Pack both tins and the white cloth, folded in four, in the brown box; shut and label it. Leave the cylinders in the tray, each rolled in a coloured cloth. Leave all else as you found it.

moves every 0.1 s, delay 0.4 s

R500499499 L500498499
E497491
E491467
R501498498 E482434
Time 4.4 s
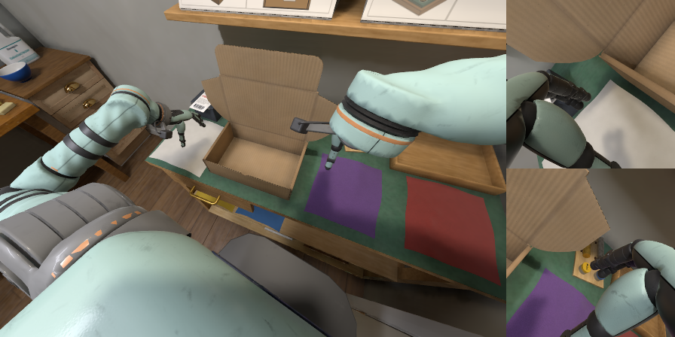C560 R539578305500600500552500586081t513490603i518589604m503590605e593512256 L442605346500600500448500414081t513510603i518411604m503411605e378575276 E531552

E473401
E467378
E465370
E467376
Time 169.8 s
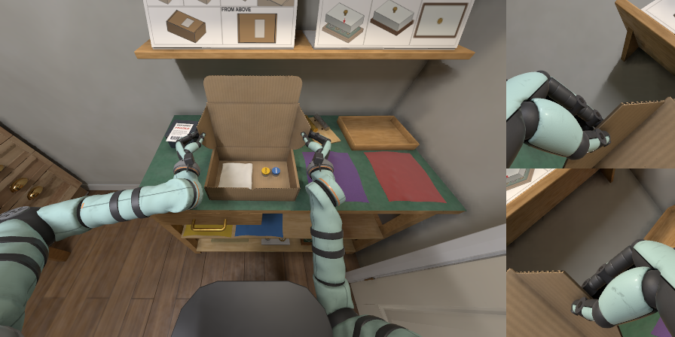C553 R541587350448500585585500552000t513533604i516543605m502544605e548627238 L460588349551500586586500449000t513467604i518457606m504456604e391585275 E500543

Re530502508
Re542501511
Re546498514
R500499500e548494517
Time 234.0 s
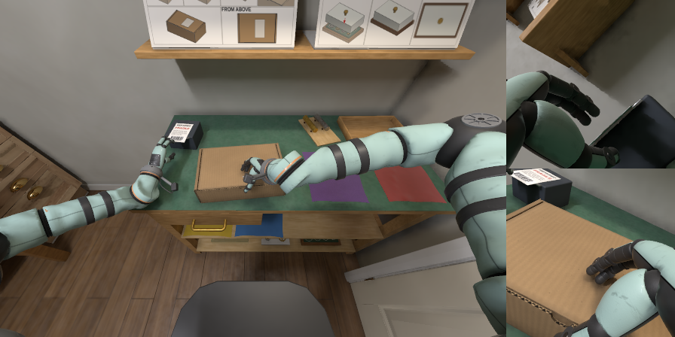C553 R495610324453588495490500599066t513500605i518579606m504579605e589550300 L423618364508550586496587450036t513485604i518436605m504436605e380579263 E500543

R501502498
R500502499m499500501
R500502499
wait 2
R501494499t500501500i500498500m500499500
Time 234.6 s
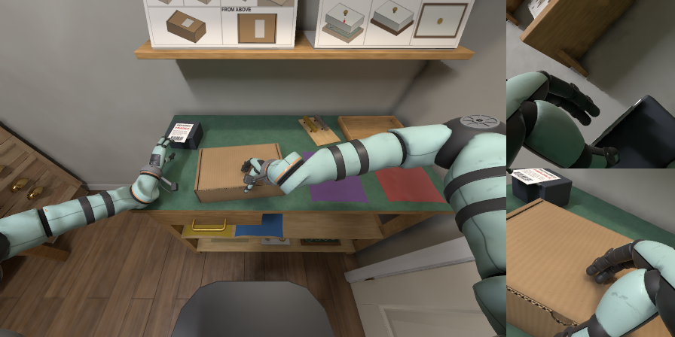C553 R495611324453588495490500599066t513500605i518579606m504579605e589551300 L423618364508550586495587450036t513485604i518436605m504436605e380579263 E500543

R501488500500499500500t500504500m500498500
R504483503502496499500t500512501i499493501m500496500
R508482506504493498500t500515500i499491501m500494500
R511484509505490497500t500501500i500497500m500496500
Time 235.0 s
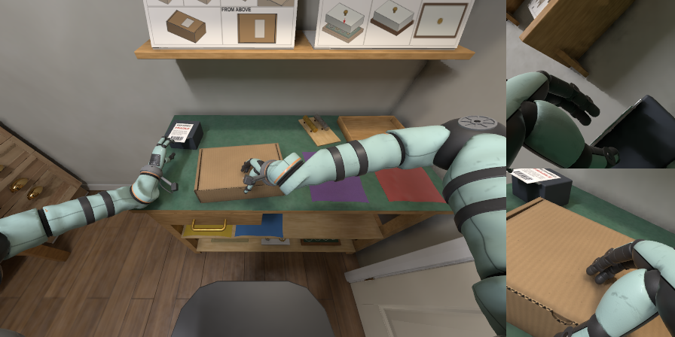C553 R495611324453588495490500599066t513500605i518579606m503579605e589551300 L423618364508550586495587450036t513485604i518436605m504436605e380579263 E500543

R512487511506488496500t500499499m500495500
R513489512506487496500t500498499i500501499m500495500
R513489512506487495500t500502499i500498499m500495500
R513489512507487495500t500504500i500497500m500495500
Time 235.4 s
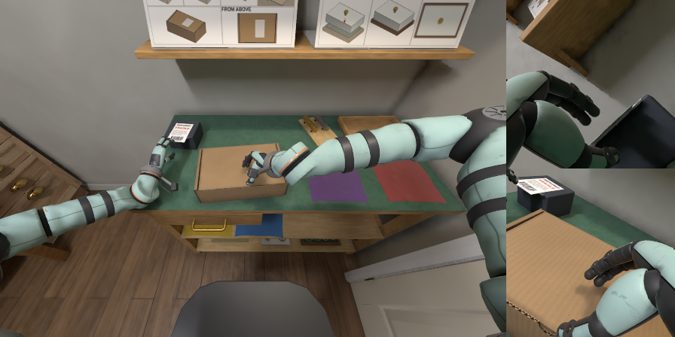C553 R497604327457590495480495598048t513512605i517571606m503574605e593544298 L423617364508550586496587450036t513485604i518436605m504436605e380579263 E500543

R512488512507486496500t500505500i500495500m500495500
R512490512507487496500i500495500m500495500e502480495
R513492512507487496500t500504500i500495500m500495500e498479496
R512494513506487496500t500504500i500495500m500495500e496480497
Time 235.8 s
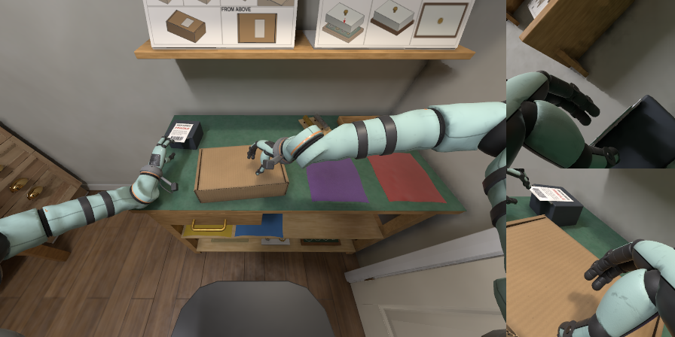C553 R503600333464593497460488591047t513510604i518571605m504568605e597538295 L423617364508550586495587450036t513485604i518436605m504436605e380579263 E500543

R511496514506487495500i500495500m500495500e492479499
R509499512506486495500t500504500i500495500m500496500e483476501
R508500512507486496500t500504500i500495500m500495500e467462502
R509499513508487496500t500504500i500495500m500496500e444449501
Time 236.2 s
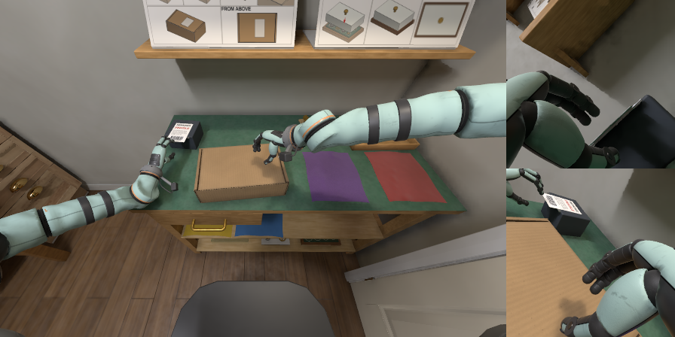C553 R508597339470595499441482579036t513515604i518565605m504562605e597529293 L423617364508550586495587450036t513485604i518436605m504436605e380579263 E500543

R511496515508488495500t500504500i500495500m500495500e445460500
R511495515507489495500t500504500i500495500m500496500e465482501
R509499510505489496500t500504500i500495500m500496500e485498503
R508500507504491497500t500504500i500495500e494504504
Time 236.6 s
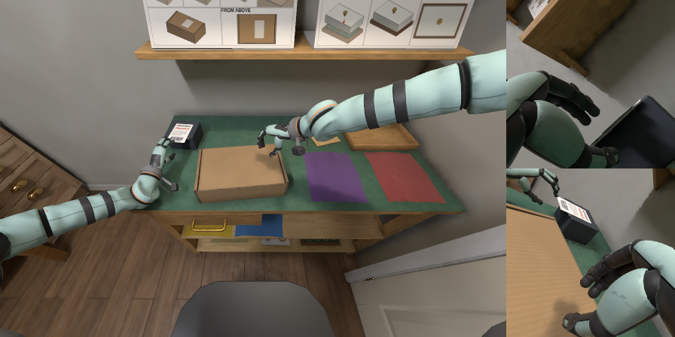C553 R512598345476597503425479563026t513519604i518559605m504557605e583513293 L423618364508550586495587450036t513485604i518436605m504436605e380579263 E500543

R507500504503494498500t500504500
R503499502502497498500t500505499i500496499m500498499
Rt500510497i500493498m500496499
R500499498500500500500t500501500i500499500m500499500
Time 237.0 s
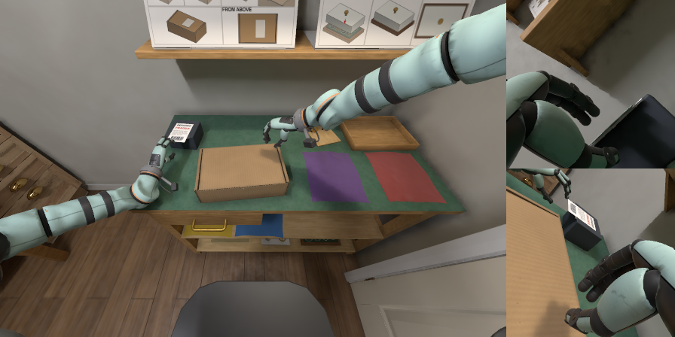C553 R516597351481598509415479548017t513523605i518553605m504552605e575509294 L423618364508550586495587450036t513485604i518436605m504436605e380579263 E500543

R501499498i500502501m500501501
Ri500504501 Li500501500
Rm500502500 L501498502t500495500i500504500m500501500
L501498505t500498500i500503500m500502500
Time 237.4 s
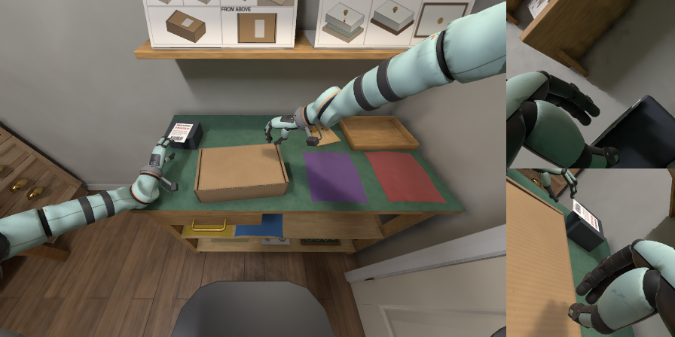C553 R517597352482598510413480545005t513531603i518548604m504549605e574509294 L423618364508550586496587450036t513485604i518436605m504436605e380579263 E500543

L501498507t500496500
L501498508t501491499i500506499m500504500
L501498509t500501500i500501500m500501500
L502497510t500495499i500505499m500502499
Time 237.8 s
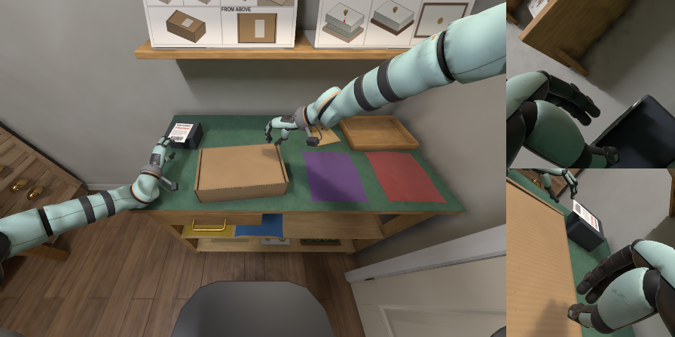C553 R517597352482598510413479545012t513527604i518551605m504552605e574509294 L423617365508550586495587450032t513482604i518439605m504437605e380579264 E500543

L502497510t499501500i500501500m500502500
L502497510t500498500m500501500
L501498509t500493499i500504499m500502500e507500510
L501498508t500498500i500503500m500503500e506499509
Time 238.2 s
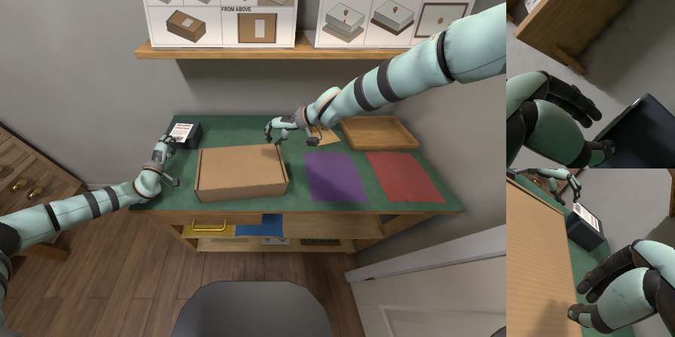C553 R517597352482598510413479545012t513527604i518552605m504552605e574509294 L423617370508550586496587450026t513479604i518442605m504439605e382580267 E500543

L502498506m500504500
L502498504t500501501i500500501m500504501
Lt500497500i500501500m500501500
Lt500500501i500500501m500501500
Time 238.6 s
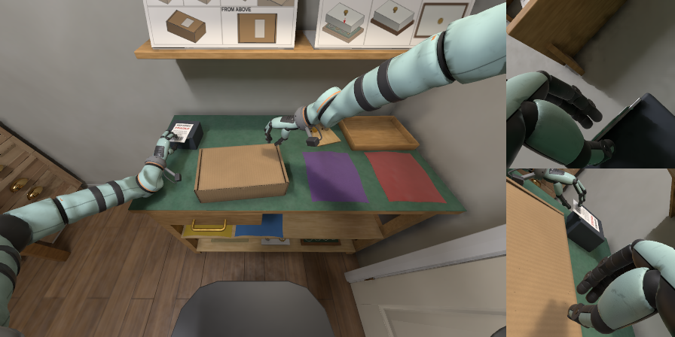C553 R517597352482598510413479545012t513527604i518552605m504552605e574509294 L424617374508550586495587450018t513475604i518446604m504442605e385580270 E500543

Lt500496499i500503499m500502499
L500498499t500502500i500499500m500501500
hold
Li500498501
hold
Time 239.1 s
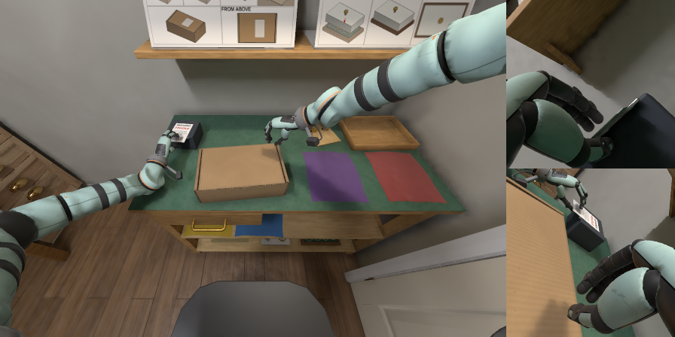C553 R517597352482598510413479545012t513527604i518552605m504552605e574509294 L424617376508550586495587450014t513473604i518447605m504446605e385580271 E500543

L500497498
hold
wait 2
Lt500496500i500507499m500505500
hold
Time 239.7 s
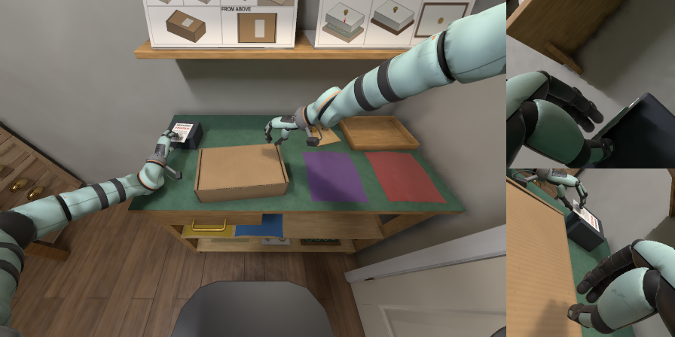C553 R517597352482598510413479545012t513527604i518552605m504552605e574509294 L424617375508550586495587450018t513476604i518445606m504446605e385580270 E500543

Li500506500
Lt500496500i500505500m500505500
Li500504500m500505500
Lt500497500i500506500m500505500
Lt500496500m500505500
Li500500499m500502500
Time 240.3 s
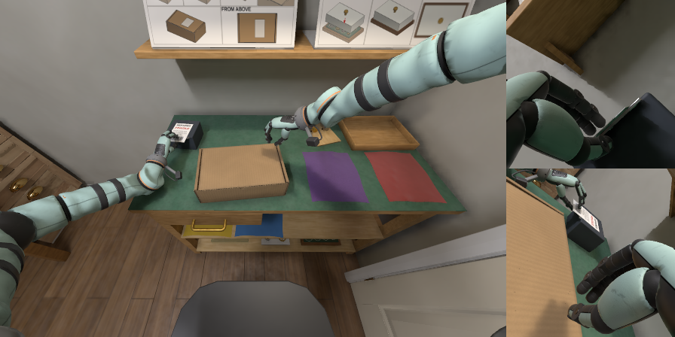C553 R517597352482598510413479545012t513527604i518552605m504552605e574509294 L424617375508550586495587450009t513472604i518452605m504450605e385580270 E500543

Lt500495500m500500499
Lt500497499i500505499m500502499
Lt501493497i499509498m500504498
Lt501489495i499513496m500507497
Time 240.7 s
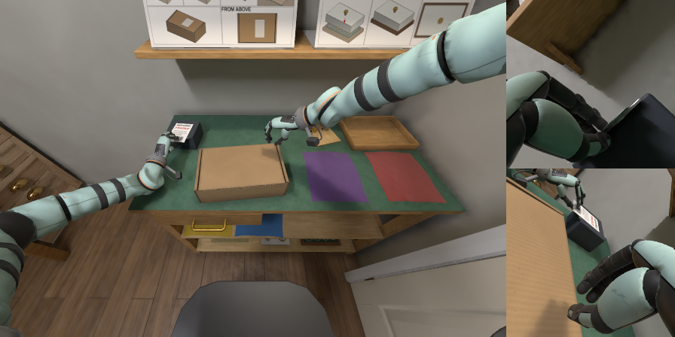C553 R517597352482598510413479545012t513527604i518552605m504552605e574509294 L424617375508550586495587450002t513470605i518455606m504455606e385580271 E500543

Lt501487495i499512495
hold
hold
L501500499
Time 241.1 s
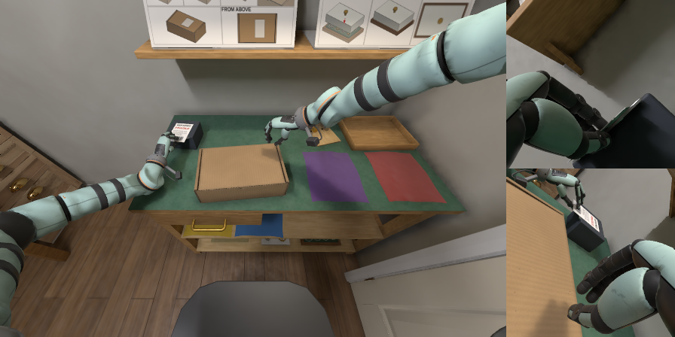C553 R517597352482598510413479545012t513527604i518552605m504552605e574509294 L424617376508550586495587450001t513469604i518456606m504455606e385580271 E500543

L501498499
L501496498
L501495498
L501495498
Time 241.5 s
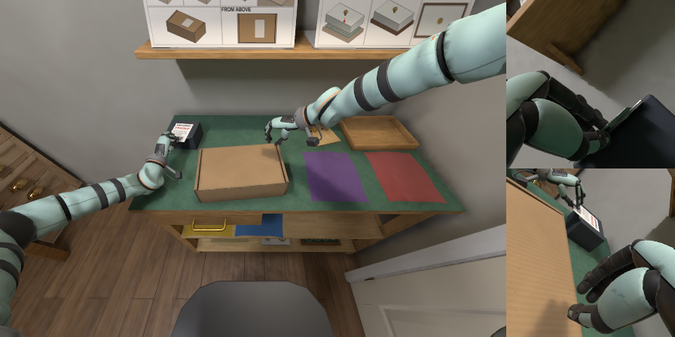C553 R517597352482598510413479545012t513527604i518552605m504552605e574509294 L423616376508550586496587451000t513468604i519457606m503456605e385580271 E500543

L501493497500500500500
L501492496
L501492495
L500492496
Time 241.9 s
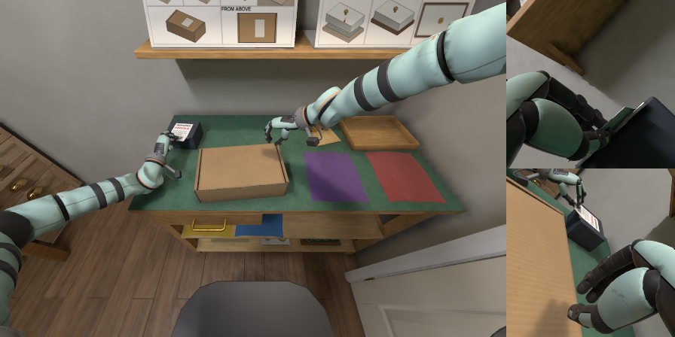C553 R517597352482598509413479546012t513527604i518552605m504552605e574509293 L423615375508550586496587450000t513467604i519458605m503457605e385579270 E500543

L500493497
L501494498
L501493498
L501492497
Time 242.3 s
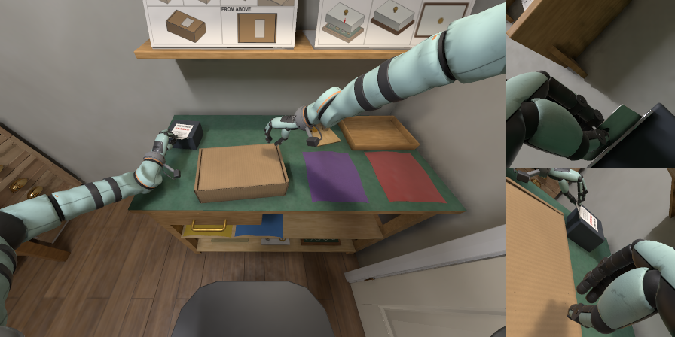C553 R517597352482598510413479545012t513527604i518552605m504552605e574509294 L423613374508550586496587450000t513467604i519459605m503457605e383578269 E500543

L500492496
L500493496
L501493497
L501493497
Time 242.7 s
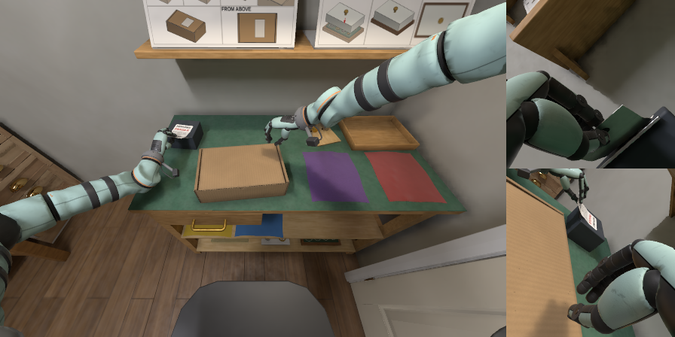C553 R517597352482598509413479546012t513527604i518552605m504552605e574509293 L423611374508550586496587450000t513467604i519459605m503457605e382576268 E500543

L501493497
L500493497
L500494498
L501496498
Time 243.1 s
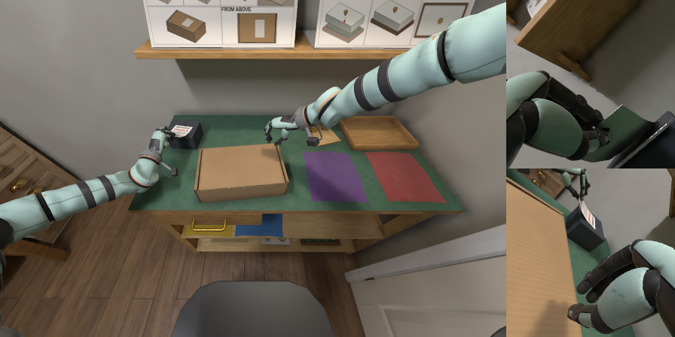C553 R517597352482598510413479545012t513527604i518552605m504552605e574509294 L423608373508550586496587450000t513467604i519459605m503457605e381575268 E500543

hold
hold
hold
L502491497e499494502
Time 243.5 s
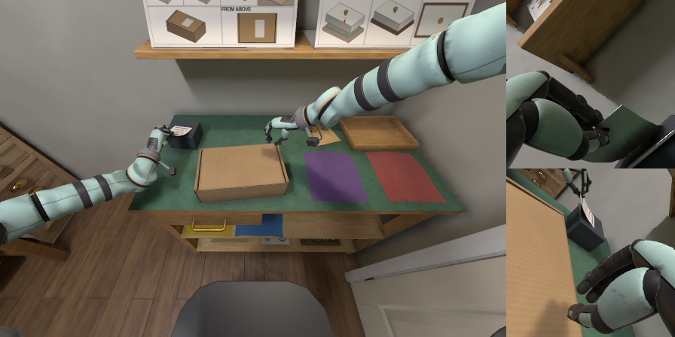C553 R517597352482598510413479545012t513527604i518552605m504552605e574509294 L423606372508550586496587450000t513467604i519459605m503457605e380574267 E500543

L504483495e497489501
L507477492e496488499
L510474489e495488498
L515477487501499500500
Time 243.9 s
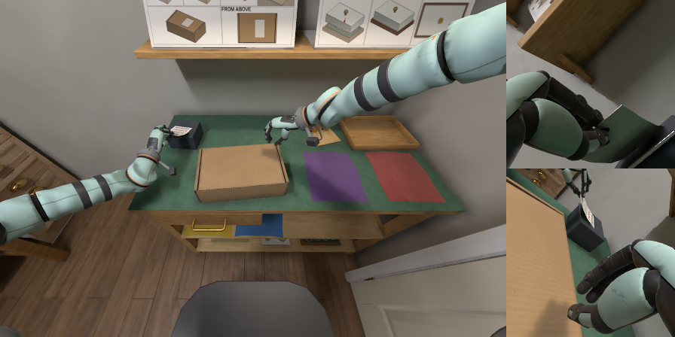C553 R517597352482598509413479545012t513527604i518552605m504552605e574509294 L423605372508550586496587450000t513467604i519459605m503457605e380573267 E500543

L520482485501498500500t502489496i497510496
L524486484501497500500
L527490483501497500500
L528492482501497500500t503489496i501508497e508510507
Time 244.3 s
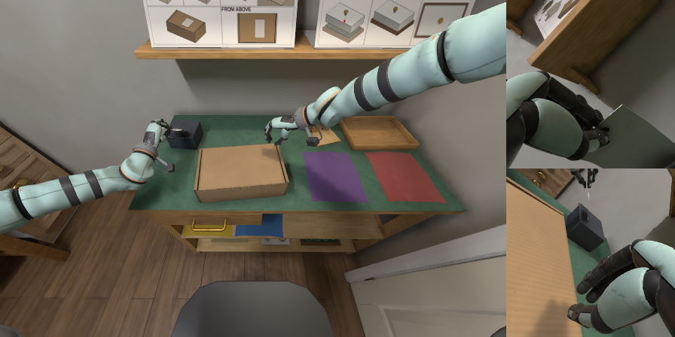C553 R517597352482598510413479545012t513527604i518552605m504552605e574509294 L428596367507550587496587451000t513467604i519459605m503457605e378568266 E500543

L528491482502497500500e509511509
L529491483502497500500e511514509
L529493483501497500500e513518510
L529495483502498500500e515519510
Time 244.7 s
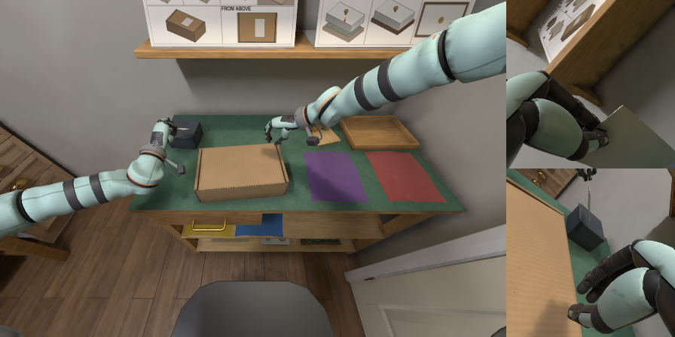C553 R517597352482598509413479545012t513527604i518552605m504552605e574509294 L439592360503549587499587451000t512467604i515459605m503458604e379571267 E500543

L529497483502498500500e518522510
L529498484502498500500e520523509
L530500484502498500500e523524509
L530500483502498500500e525523509
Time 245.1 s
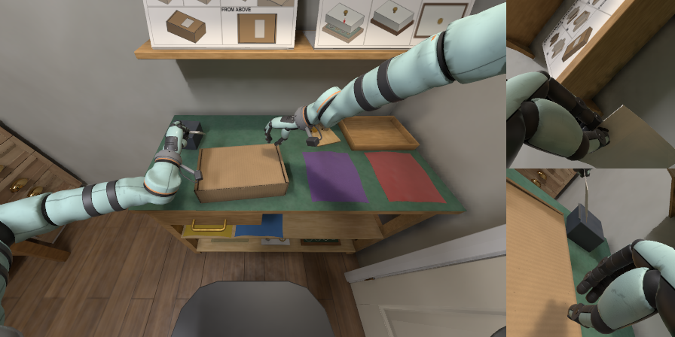C553 R517597352482598509413479545012t513527604i518552605m504552605e574509294 L451589353499547588501588453000t513467604i517459605m503458604e384578271 E500543

L530499483502498500500e526523508
L529500484502498500500e528522507
L529500484502498501500e529521507
L529500484502498501500e530520506
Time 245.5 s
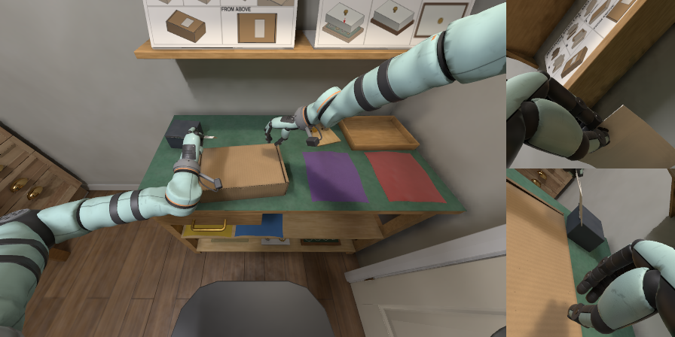C553 R517597352482598510413479546012t513527604i518552605m504552605e574509294 L464589346496544590502590456000t513467604i517459605m503458604e394588275 E500543

L529500485501498500500e532518504
L530501485501498500500e532516503
L530503486501499500500e531514502
L528504488e528512501
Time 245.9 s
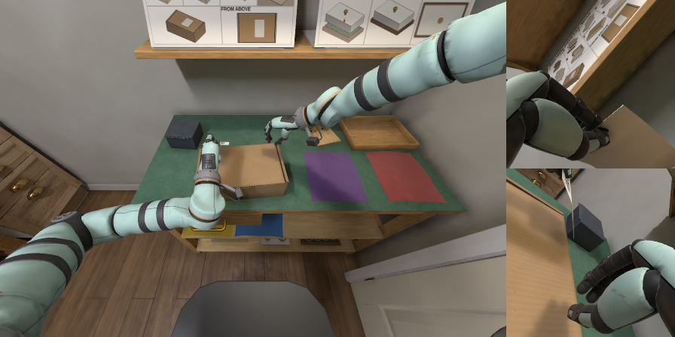C553 R517597352482598510413479545012t513527604i518552605m504552605e574509294 L476589339493542590503591458000t513467604i517459605m503458604e406598277 E500543

L525505491501500500500e525509501
L519504493i499509496m500502499e519506501
L513502495
L506501497
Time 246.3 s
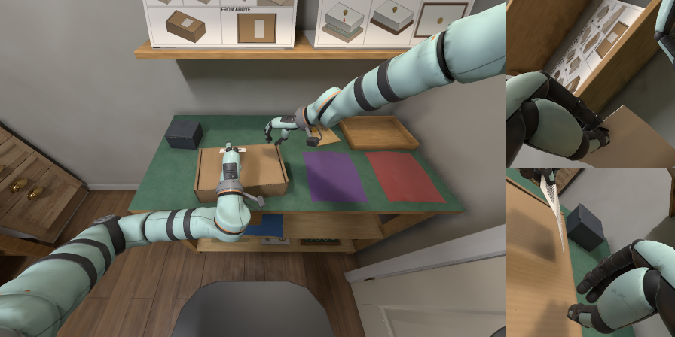C553 R517597352482598510413479545012t513527604i518552605m504552605e574509294 L489591334491541591504591459000t513467604i517459605m503458604e420605278 E500543

L501499498
hold
hold
hold
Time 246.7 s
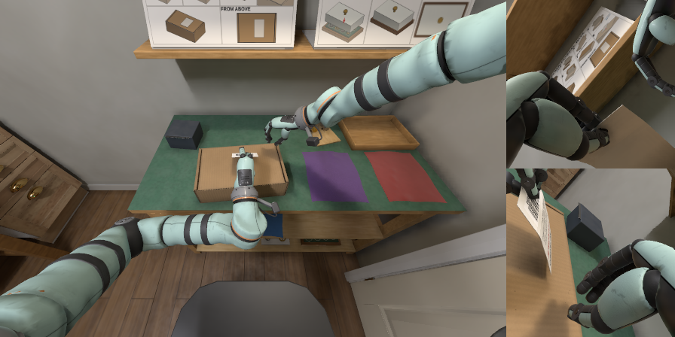C553 R517597352482598510413479545012t513527604i518552605m504552605e573509294 L495593332491540591504592460000t513467604i516459605m503457605e426607278 E500543

hold
L499499499
hold
L499499499
hold
Lt501489496i500508497
hold
R499498499t500501500i500499500m500499500 L500500501
R497498500 L500503504499500500500
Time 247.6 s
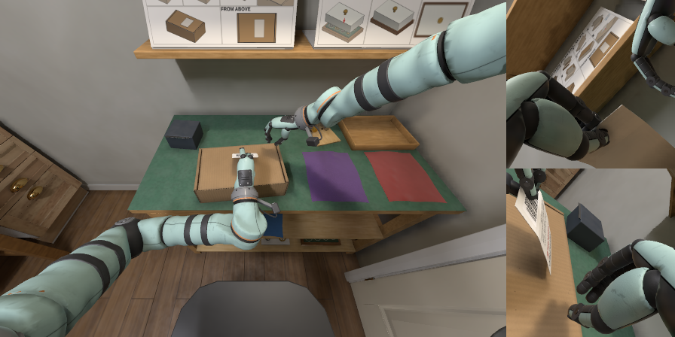C553 R517597352482598510413479545012t513527604i518552605m504552605e574509294 L495593332491540591504591460000t513467604i516459605m503457605e426607278 E500543

R495499501t500502500e497504503 L500505506499501500500
R492499502500501499500t500507498i500496499m500498499e495505504 L500507506499501500500
R488499502499502498500t500501500i500499500m500499500e490503504 L500508504499501500500
R486499502498503497500t500506498i500496498m500498499e483501504 L500508501
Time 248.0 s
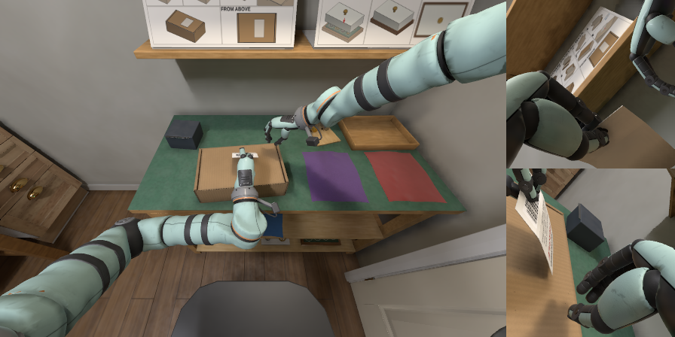C553 R516597352482598510413479545011t513527604i518551605m504551605e573509294 L495594333491541591504591459000t512467604i517459605m503457605e426607278 E500543

R484499502498503497500t500499501i500499501m500499501e481500503 L499507499
R483501501499503496500t500502500i500498500m500499500e479501503 L499507497
R483502501499503497500t501507498i500496499m500498499e479502503 L500507496
R484503500499502498500t499500500i500499500m500499500e482505504 L501507496
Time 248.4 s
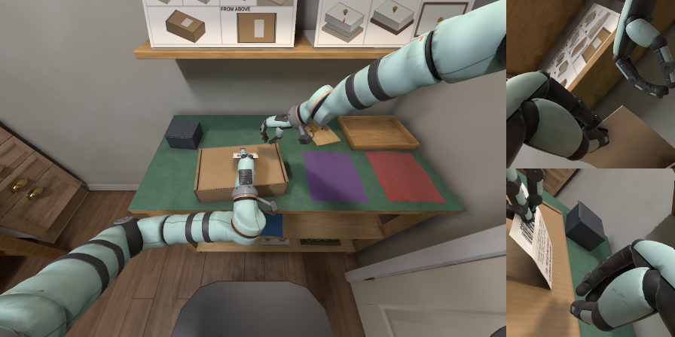C553 R512597354485598508414483548006t513531604i518549605m504550605e569509295 L495598335492542590504591458000t512467604i517459605m503457605e425607278 E500543

R484503500t500503499i500497499m500498500e485506504 L501506496
R485504500t499496502i500502501m500500501 L500505496
R485505499t500499501i500501500 L500505496
R486507499t500504499i500497499m500499499 L501507496
